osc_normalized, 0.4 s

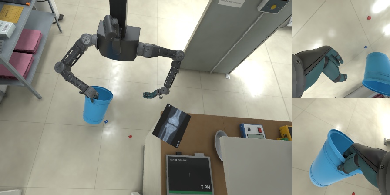R 436 -165 403, 42 -6 -90, -90 12 -43, 0, tips 15 41 124, 22 53 125, 4 54 125, -12 55 120. L 257 304 325, -2 -100 -9, -4 -8 100, 39, tips 15 -19 124, 21 -73 126, 4 -73 125, -12 -74 122. Base. Camera 1035 156 1910, -43 10 -90, -9 98 15

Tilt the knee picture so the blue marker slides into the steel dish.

[-0.003, 0.002, 0.000, 0.002, 0.016, 0.000, 0.99, 0.000, 0.000, 0.000, 0.000, 0.000, 0.000, 0.000, 0.000, 0.000, 0.000, 0.000, 0.000, 0.000, 0.000, 0.000, 0.000, 0.000, 0.000, 0.18, 0.000, 0.000, 0.000, 0.000, 0.000, 0.000, 0.000, 0.000, 0.000, 0.000, 0.000, 0.000, -0.734, -0.042, -0.326]
